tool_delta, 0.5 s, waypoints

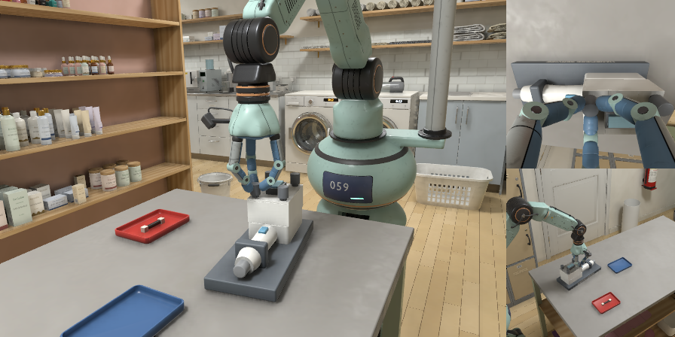R -2 211 685, 0 100 0, 77 0 64, 14, tips 0 -16 146, 13 8 145, -12 7 145. Base. Camera 1145, -1 26 97, 100 3 0

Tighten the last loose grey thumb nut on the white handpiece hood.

R500501499500500597486t500509496i489494494m509493495 B500500500
